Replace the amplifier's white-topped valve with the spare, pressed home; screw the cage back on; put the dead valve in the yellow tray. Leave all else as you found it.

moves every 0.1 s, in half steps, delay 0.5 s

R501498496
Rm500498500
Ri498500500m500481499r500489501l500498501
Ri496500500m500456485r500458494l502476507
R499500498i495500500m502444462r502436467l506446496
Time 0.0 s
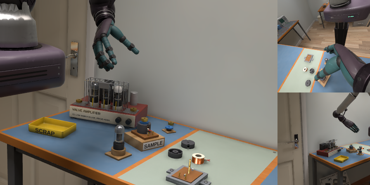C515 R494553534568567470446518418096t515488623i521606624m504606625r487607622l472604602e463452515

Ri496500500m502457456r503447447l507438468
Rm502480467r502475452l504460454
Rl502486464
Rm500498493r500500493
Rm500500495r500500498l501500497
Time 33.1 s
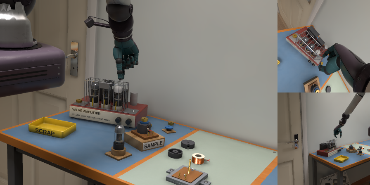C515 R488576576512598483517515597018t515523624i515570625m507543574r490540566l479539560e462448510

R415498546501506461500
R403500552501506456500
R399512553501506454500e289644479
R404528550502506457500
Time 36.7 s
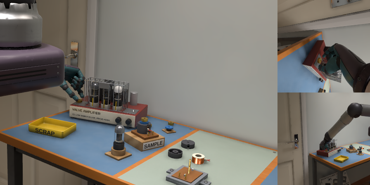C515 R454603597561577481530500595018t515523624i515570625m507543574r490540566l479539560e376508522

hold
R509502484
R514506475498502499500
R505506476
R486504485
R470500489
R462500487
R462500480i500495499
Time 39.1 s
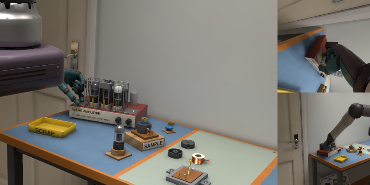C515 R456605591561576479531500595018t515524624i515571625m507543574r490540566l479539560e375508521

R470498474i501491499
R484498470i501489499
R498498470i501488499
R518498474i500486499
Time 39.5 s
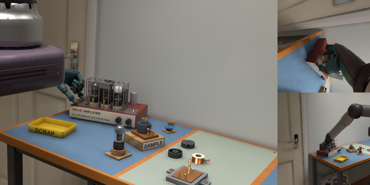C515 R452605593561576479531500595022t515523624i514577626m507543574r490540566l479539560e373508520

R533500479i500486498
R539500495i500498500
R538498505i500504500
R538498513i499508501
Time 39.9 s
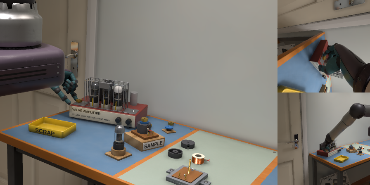C515 R447605591561577480530500595022t515523624i515578626m506543574r490540566l479539560e370508516

R534500520i498513502
R522502525i498516503
R505504526i498518503
R485502521i499513502
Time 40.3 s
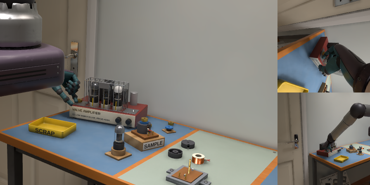C515 R451605588561577480531500595014t515523624i516561624m507543574r490540566l479539560e371508518

R474498509i500501500
R465496498i500495499
R462498489i501493499
R464498481
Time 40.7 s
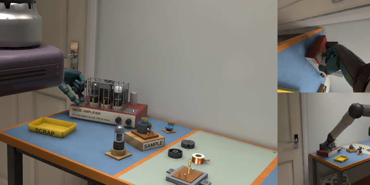C515 R456605591561576479531500595018t515524624i515570625m507543574r490540566l479539560e375508521

R470498474i501491499
R484498470i501489499
R498498470i501488499
R518500474i501486499
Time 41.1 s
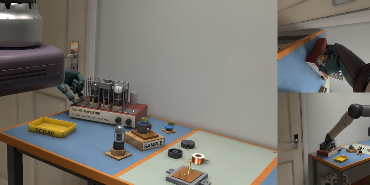C515 R452605593561576479531500595022t515523624i514577626m507543574r490540566l479539560e373508520

R533500479i500486498
R540500493i500496499
R540498506i499503500
R538498513i499508502
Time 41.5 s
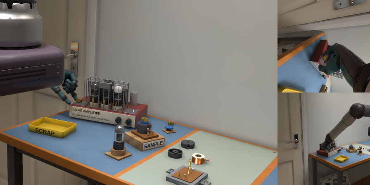C515 R447605591561577480530500595022t515523624i515578626m506543574r490540566l479539560e370508516

R534500520i498513503
R521502527i498517503
R504504528i498518503
R485502521i499513501
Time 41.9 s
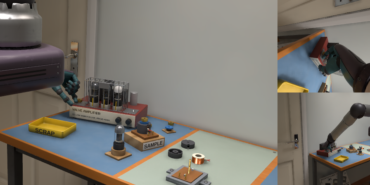C515 R451605588561577480531500595014t515523624i516561623m507543574r490540566l479539560e371508518

R474498509i500501500
R466496496i501495499
R462498489i501494499
R464498481i500494499
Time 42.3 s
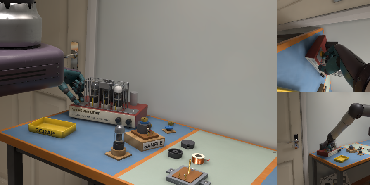C515 R456605591561576479531500595018t515524624i515570625m507543574r490540566l479539560e375508521

R469500478i501491499
R480498496i501489499
R497498518i501488499
R523498528i501488499
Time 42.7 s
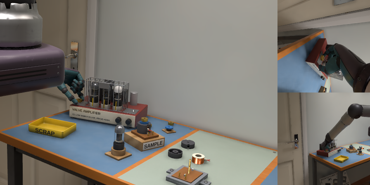C515 R451605593561577480531500595022t515523624i514577626m507543574r490540566l479539560e373508520

R543496525i500498500
R540496514i500503500
Ri499505500
hold
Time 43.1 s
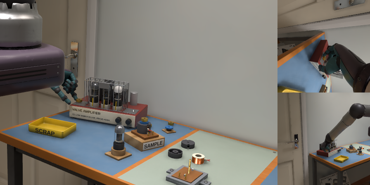C515 R447605592561577480531500595020t515523624i515573625m507543574r490540566l479539560e371508518

hold
hold
R501496498502498499500
hold
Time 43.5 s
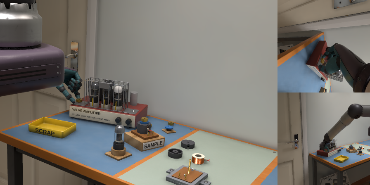C515 R453605596561576479531501595017t515523624i515568625m507543574r490540566l479539560e376508522

hold
hold
hold
hold
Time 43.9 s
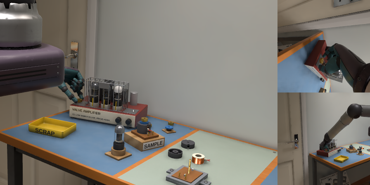C515 R453604597561576480531500595018t515524624i515571625m507543574r490540566l479539560e376509522

hold
R511502484
R518504476499500502500
R509502478
R489500486
R470498489
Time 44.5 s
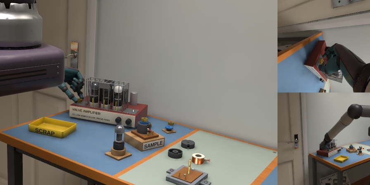C515 R453604597562576481530499595018t515524624i515571625m507543574r490540566l479539560e375509522

R462498489
R461498482i501496500
R468498476i502491500
R482500470i502489500
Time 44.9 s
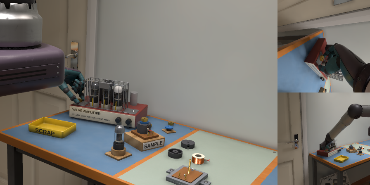C515 R454605594561577480530500595019t515524624i515572625m507543574r490540566l479539560e375509521

R498500470i501488499
R516500474500502500500i501485498
R533500479i501483498
R548502487i500485497
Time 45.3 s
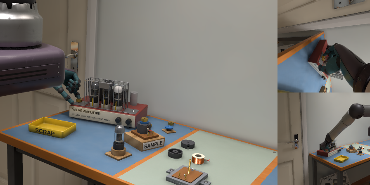C515 R449605592561577481530500595022t515523624i514578626m507543574r490540566l479539560e371508518

R544500505i499499500
R537498515i499507501
R534500520i498513503
R519500527i498517503
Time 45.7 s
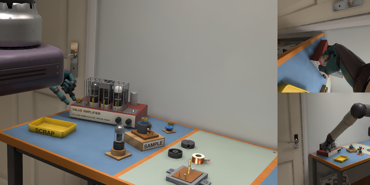C515 R449605589561577481530500595016t515523624i516567625m507543574r490540566l479539560e369508516

R504502528i498519503
R485502521i499515502
R474498509i500505501
R465498498i500497500
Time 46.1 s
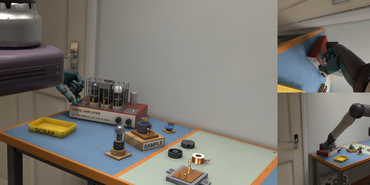C515 R456604590561577480531500595013t515523624i516560623m507543574r490540566l479539560e373508520

R459498490i500494499
R464498481
R470498474i501492499
R484498470i501489499
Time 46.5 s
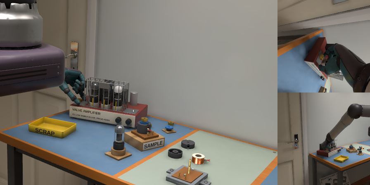C515 R455605594561577480531500595021t515523624i514577626m507543574r490540566l479539560e375509521

R498498470i501488499
R516498474i501486498
R533500479i501484498
R548500487i500488498
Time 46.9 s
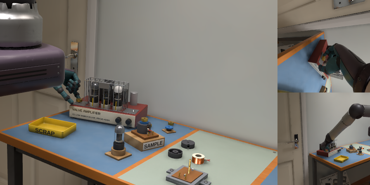C515 R449605592561577481530500595022t515523624i514578626m507543574r490540566l479539560e371508518

R542500506i500500501
R538498513i499506501
R534500520i498512502
R522500525i498517503
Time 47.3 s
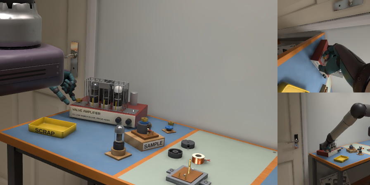C515 R450605588561577481530500595015t515523624i516564624m507543574r490540566l479539560e370508516

R504502528i498520504
R485502521i499517502
R474500511i500506501
R465498498i500497500
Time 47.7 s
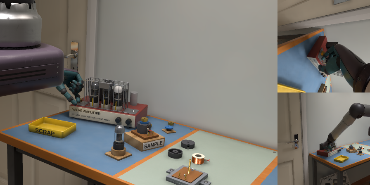C515 R455604589561577480531500595011t515523624i517556622m507543574r490540566l479539560e373508519

R462498489i500494500
R464498481
R470498474i501492499
R483498472i501489498
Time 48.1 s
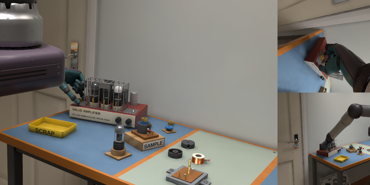C515 R454605594561577480531500595021t515523624i515577626m507543574r490540566l479539560e374508521

R498498470i501488498
R518498474i501486498
R533498479i500486498
R542498494i500496499
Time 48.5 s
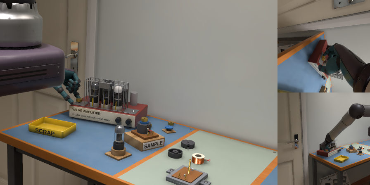C515 R448605592561577481530500595022t515523624i514578626m507543574r490540566l479539560e371508518

R540498506i499502501
R537500515i499508502
R535500521i498512503
R519502527i498515503
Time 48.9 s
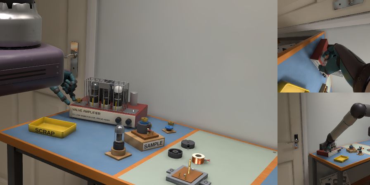C515 R449604589561577481530500595016t515523624i516566624m507543574r490540566l479539560e370508516

R503504526i499514502
R487500515
R475498507i500499500
R465496498i500496499
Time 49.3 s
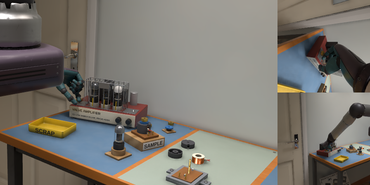C515 R455604590561577480531500595014t515523624i516562624m507543574r490540566l479539560e373508520

R461498490
R464498481i500496499
R471498479i501493499
R485498495i501492499
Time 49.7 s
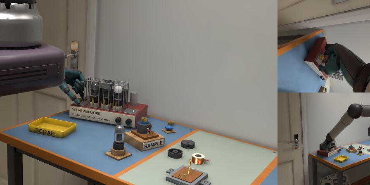C515 R455605594561577480531500595021t515523624i515575626m507543574r490540566l479539560e374508521

R499498516i501491499
R523498528i500494500
R540498527i500500501
R537498515i499503501
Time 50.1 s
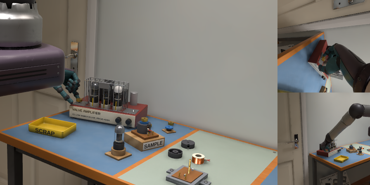C515 R448604593561577481530500595021t515523624i515575625m507543574r490540566l479539560e371508518

R524498505
hold
hold
hold
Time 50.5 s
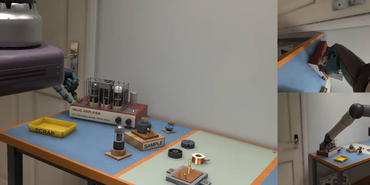C515 R450604596561577480531500595017t515523624i515567625m507543574r490540566l479539560e374508520

hold
hold
hold
hold
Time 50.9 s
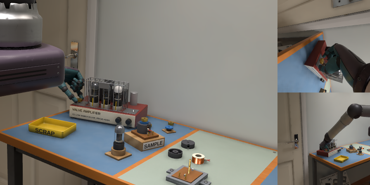C515 R453604597561577480531500595018t515523624i515570626m507543574r490540566l479539560e375508522

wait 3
Rt500504501i500494500
hold
Rt500505500i500493500
Rt500506500i501493500
Rt500506500i501495500
Rt500505500i500499499
Rt500503499i501493498
Rt501508497i502488496m500500498r500501498l500500498
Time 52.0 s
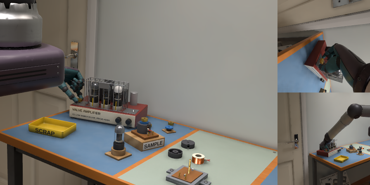C515 R453604597561577480531500595012t515527625i515565626m507543574r490540566l479539560e375509522

Rt502513496i503482495m500500497r500500497
Rt502514495m500500497l501500497
R501498496500492500500t501514496m500500497r500500497
R500498494498476499500m500500497r500500497l501501497
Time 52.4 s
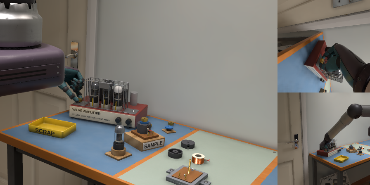C515 R453604597561577480531500595008t515530625i515564626m507543574r490540566l479539560e375508522

R500496492498462499500m500500497
R500496492500454500500m500500497r500500497l500500498
R501496490500452500500m500500497l500500498
R501496490500452500500
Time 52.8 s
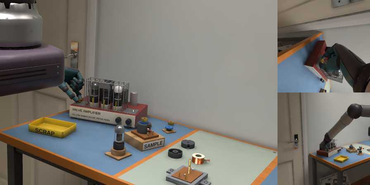C515 R453604597561577481530500595006t516531624i516562626m507543571r490540563l479539557e375508522

R501494490500456500500m500500497r500501497l500501498
R502490492500466500500
R502486494500474500500
R501484496502480501500m500501498r500501499l500501498
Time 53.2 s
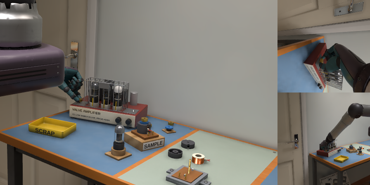C515 R453604597564577495507500600006t516531624i516562626m507544567r490540560l479540554e373508520

R501486496502484501500
R501490496
Rr500501499
hold
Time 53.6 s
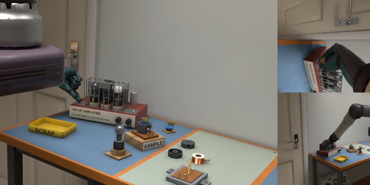C515 R453603596564577508486501599006t515531624i516561626m507544565r490541557l478541552e373508519

hold
hold
hold
hold
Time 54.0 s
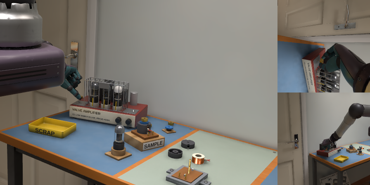C515 R453601596563577513479500598007t515531624i516561626m507545563r490542557l478542551e373508519

R495498496500506500500
R489498495500512500500
R479498492500524500500
R472500488500534500500
R465502483500542500500
R463504483500546500500
R462506480500550500500
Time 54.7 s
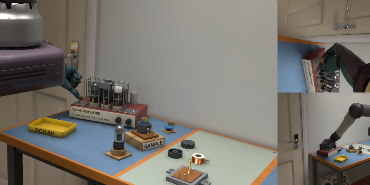C515 R453601596563577512482500598007t515531624i516561626m507545563r490542556l478542551e372507519

R464508481500550500500
R464512481498550499500
R463512483498548499500
R467514484498544499500
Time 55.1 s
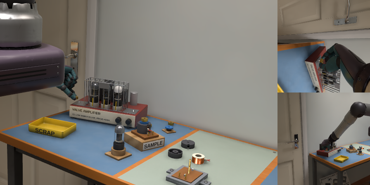C515 R448602594564577498503500600007t515531624i516561626m507545563r490542556l478542551e369506515

R471512485500540500500t502514496r499501500
R479510487501532498500
R483512489500524500500
R488524492500516500500
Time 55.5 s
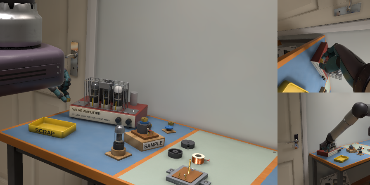C515 R442604590561577480531500595007t515531624i516561626m507545563r490542556l478542551e367508514

R492538493500512500500
R495552496500508500500
R499558496
R501550498
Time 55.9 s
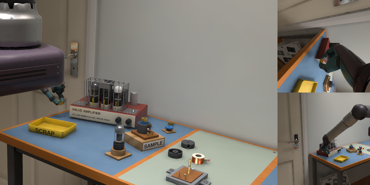C515 R437606588556576468549500587007t516531624i516561626m507545563r490543556l478542551e368511514

R501538496
R501520498
hold
R501502498
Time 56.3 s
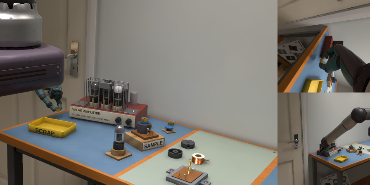C515 R436614587554576465554500584007t516531624i516561626m507545563r490543556l478542551e369517516

hold
hold
Rt501507498i501492498
R501500498t501500500i501500500
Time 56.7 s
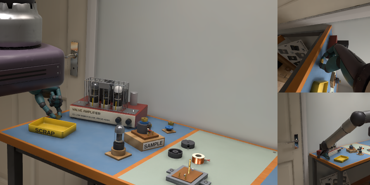C515 R436618587554576465554500584007t516531624i516561626m507545563r490543556l478542551e370521516

Rt500498500i500502500
Rt500496500i500504500
Rt500492500i499510500m500500502r500499502l500499501
Rt500492499i499511499m500499505r500500504l501498505
Rt500493499i499511499m500499504r500499504l500499504
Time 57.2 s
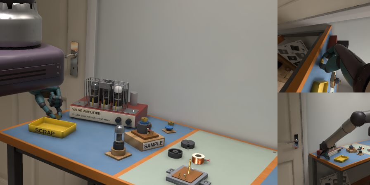C515 R436618587554576465554500584008t516530624i516561626m507545563r490543556l478542551e370521516

Rt500495499m500499507r500498507l501498504
Rt500497500i500499500m499500506l500499504
Rt500501501m499500506l501499504
R501488498t500504501i500496501r500500502l500501503
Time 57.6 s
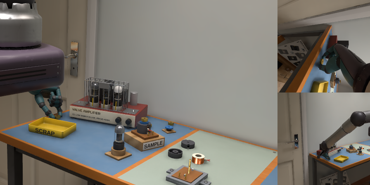C515 R436618587554576465554500584019t515523624i515569626m507544565r490542558l478541552e370521516

R501472498m500500502r500500502l501500502
R501444498t500505499i500496499m500501500r500500501
R501412498t500511498i501489498m500500498r500500498l501500498
R503384497t500501500i500499500m500500501r501500500l501500500
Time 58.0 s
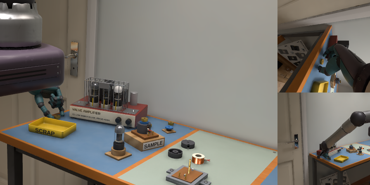C515 R436619587554576465554500584025t515518624i515573625m506543573r490540564l478539558e370521516

R507368496501500502500t500498501i500502501m500500501r500500501l500500501
R520362497504498507500
R536360498506494514500
R559370497510492524500t500499500
